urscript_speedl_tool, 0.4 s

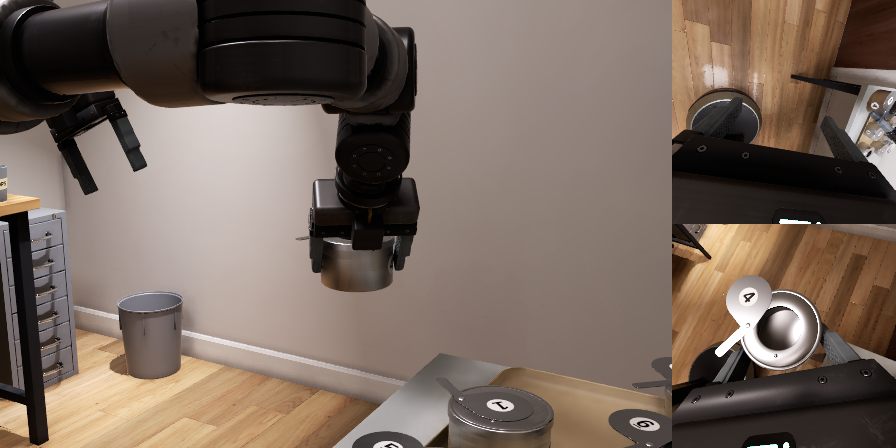R 26 237 866, -5 78 63, 100 0 9, 87. L -323 167 1077, 40 91 -7, 76 -37 -53, 110. Camera 360, 0 22 98, 100 0 0

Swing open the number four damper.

speedl(in_tool([-0.135, 0.160, -0.108, -0.27, 0.01, 0.36]), a=5) # right
rq_move(87) # right
speedl(in_tool([0.000, 0.000, 0.000, 0.00, 0.00, 0.00]), a=5) # left
rq_move(0) # left
